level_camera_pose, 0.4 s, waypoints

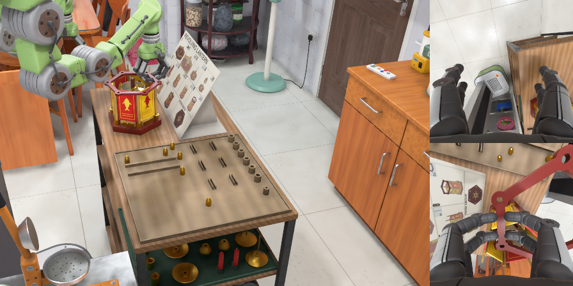R -192 803 1592, 0 100 -1, -84 -1 -55, 9, tips 18 -13 129, 18 12 130, -18 12 129, -18 -13 129. L -570 859 1900, 0 100 0, 99 0 12, 126, tips 18 74 147, 18 -74 147, -18 -74 147, -18 74 147. Base. Camera 1028, 2 56 83, 100 -4 0
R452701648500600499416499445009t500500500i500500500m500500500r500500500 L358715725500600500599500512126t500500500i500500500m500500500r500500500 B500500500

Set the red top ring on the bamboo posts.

R449701669500600500407500462000t501517488i500473480m500474480r500527480 L357715725500600500599500512126
